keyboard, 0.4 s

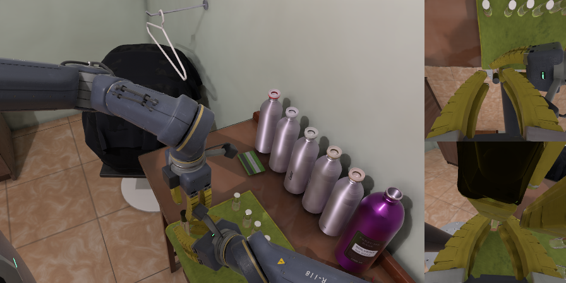R -50 708 414, -60 55 58, 69 0 72, 13. L -37 624 422, 0 100 0, 56 0 -83, 30. Camera 756, 1 71 71, 100 -2 0

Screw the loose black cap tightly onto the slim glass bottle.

R> x10 L> f12 x1
